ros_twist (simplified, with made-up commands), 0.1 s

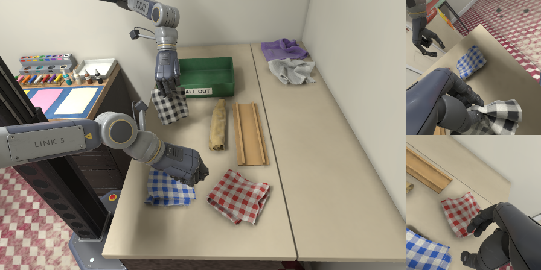R 512 -250 127, -1 10 -99, 100 6 -1, 32, tips 15 23 125, 24 70 126, 6 70 125, -10 41 66, -22 40 59. L 421 66 162, 0 4 -100, 1 100 4, 0, tips 14 -35 124, 24 -49 125, 3 -47 125, -10 -43 56, -22 -42 51. Base. Camera 602 -631 641, -8 71 -70, 100 4 -7

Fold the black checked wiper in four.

right_twist: {linear: {x: 0.000, y: 0.000, z: 0.000}, angular: {x: 0.00, y: 0.00, z: 0.00}}
right_gripper: {position: 0.032}
right_thumb: {thumb_x: 0.000, thumb_y: 0.000, thumb_z: 0.000}
right_index: {index_x: 0.000, index_y: 0.000, index_z: 0.000}
right_middle: {middle_x: 0.000, middle_y: 0.000, middle_z: 0.000}
right_ring: {ring_x: 0.000, ring_y: 0.000, ring_z: 0.000}
right_little: {little_x: 0.000, little_y: 0.000, little_z: 0.000}
left_twist: {linear: {x: -0.002, y: 0.080, z: 0.002}, angular: {x: 0.00, y: 0.00, z: 0.00}}
left_gripper: {position: 0.000}
left_thumb: {thumb_x: 0.000, thumb_y: 0.000, thumb_z: 0.000}
left_index: {index_x: 0.000, index_y: 0.000, index_z: 0.000}
left_middle: {middle_x: 0.000, middle_y: 0.000, middle_z: 0.000}
left_ring: {ring_x: 0.000, ring_y: 0.000, ring_z: 0.000}
left_little: {little_x: 0.000, little_y: 0.000, little_z: 0.000}
cmd_vel: {linear: {x: 0.000, y: 0.000}, angular: {z: 0.00}}
